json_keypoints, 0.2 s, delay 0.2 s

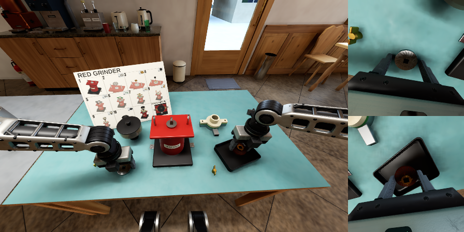R 370 -280 55, 0 0 -100, -5 -100 0, 57. L 304 208 14, 0 0 -100, 14 -99 0, 72. Base. Head 0 46. Camera 121 0 504, 70 0 -72, 0 -100 0
{"right": {"points": [369.5, -280.6, 174.8, 371.4, -241.7, 54.9, 367.9, -318.7, 54.7]}, "left": {"points": [304.3, 208.6, 134.1, 310.8, 162.6, 14.2, 298.1, 254.2, 14.1]}, "base": [0.0, 0.0, 0.000], "head": [-0.001, 0.798]}

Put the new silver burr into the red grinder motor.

{"right": {"points": [369.3, -280.8, 160.6, 371.0, -246.9, 40.7, 367.9, -313.9, 40.5]}, "left": {"points": [304.0, 208.7, 134.3, 307.7, 182.5, 14.4, 300.5, 234.5, 14.2]}}
